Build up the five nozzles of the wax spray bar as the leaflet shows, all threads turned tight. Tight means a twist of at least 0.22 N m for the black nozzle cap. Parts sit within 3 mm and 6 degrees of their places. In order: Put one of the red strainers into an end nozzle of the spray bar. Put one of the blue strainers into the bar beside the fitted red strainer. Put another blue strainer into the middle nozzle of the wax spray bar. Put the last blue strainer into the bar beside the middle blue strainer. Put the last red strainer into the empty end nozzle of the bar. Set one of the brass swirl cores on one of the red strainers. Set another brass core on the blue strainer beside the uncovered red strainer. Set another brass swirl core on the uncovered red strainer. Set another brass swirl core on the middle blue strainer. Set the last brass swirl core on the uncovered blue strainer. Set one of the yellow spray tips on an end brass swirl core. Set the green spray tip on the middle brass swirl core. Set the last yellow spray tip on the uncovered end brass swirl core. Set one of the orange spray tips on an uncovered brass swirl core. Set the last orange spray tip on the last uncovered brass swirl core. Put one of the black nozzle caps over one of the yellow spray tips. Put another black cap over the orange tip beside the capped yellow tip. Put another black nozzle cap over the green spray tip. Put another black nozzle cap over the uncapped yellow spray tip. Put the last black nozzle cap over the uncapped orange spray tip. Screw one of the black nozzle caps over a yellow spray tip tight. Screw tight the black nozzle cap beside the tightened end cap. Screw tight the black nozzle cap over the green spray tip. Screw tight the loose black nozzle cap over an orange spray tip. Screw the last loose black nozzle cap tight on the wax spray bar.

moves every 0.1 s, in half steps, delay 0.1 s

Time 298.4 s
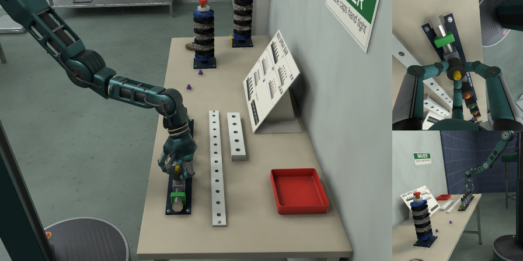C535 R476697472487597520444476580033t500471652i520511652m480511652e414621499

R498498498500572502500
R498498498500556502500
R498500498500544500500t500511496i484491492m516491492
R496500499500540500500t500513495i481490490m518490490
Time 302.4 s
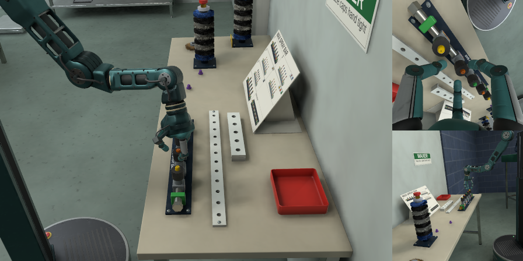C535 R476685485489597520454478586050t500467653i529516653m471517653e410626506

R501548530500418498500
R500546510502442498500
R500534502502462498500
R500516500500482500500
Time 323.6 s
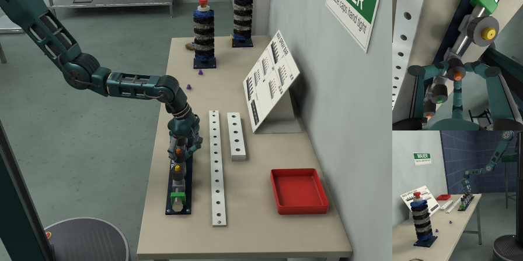C535 R476697493479598500402479501033t500472652i519511652m479512652e408628509

R500500502500508500500i501500500m499500500
Rt500499500i501501500m499501500
R500500502500490500500t500498500i501501500m498501500
R500498502500466500500t500498500i502501500
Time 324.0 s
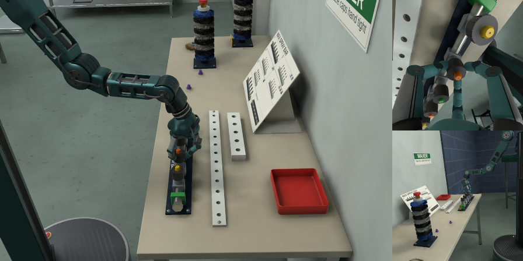C535 R476697493479598501402479505037t500470652i521512652m478513652e408628509

R498498500500436500500t500498500
R498496500500408500500t500501500i501500499
R498496500500390500500t500502500
R500494500500382500500t500503500
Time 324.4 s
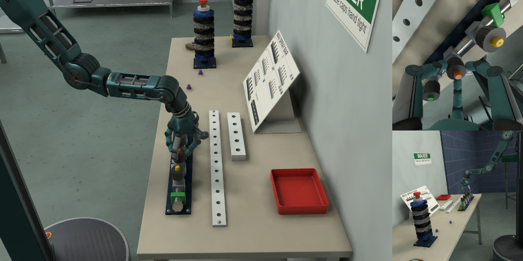C535 R476697493480598492408478466041t500468652i523513652m476514653e408628508

R500496500500380500500
R500496502500380500500
R498500500500380500500
R498500500500380500500t500502499i499499500
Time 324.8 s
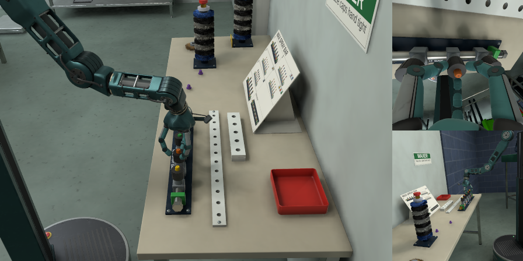C535 R476696493493598479464478409040t500470652i524514652m476514653e411625506

R498502500500382502500t500501500
R498504500500380502500i498499500
R498504500500380502500
R498504498500380500500i497498500
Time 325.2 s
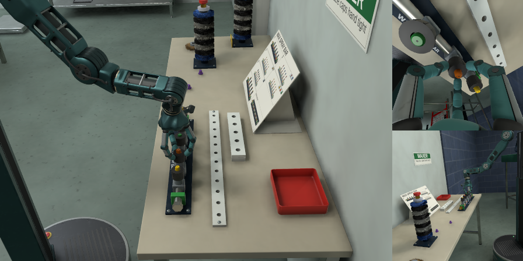C535 R476697493510598480544478413039t500471652i524514652m476514653e416621505

R498502498500382500500
R498502500500382500500t500499500i496498499
R500500500500380502500
R498498500500380502500
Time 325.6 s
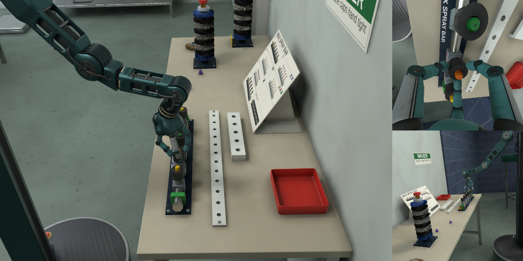C535 R476697493522597495594478475039t500471652i524514653m476514653e418619506

R500496498500380500500
R500496498500380500500i496498498
R502494498498380500500
R502494500498380498500
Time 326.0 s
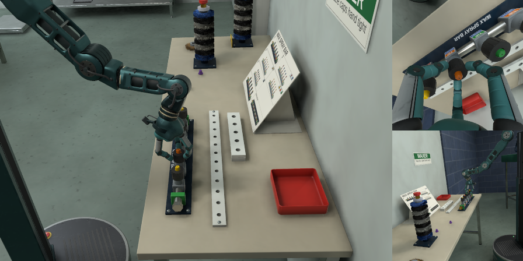C535 R476697493518598513581478554039t500470652i522513652m476514653e417621508

R500498500500380498500
R502498500500382500500i498499499
R502500498500382500500
R502502500500382500500
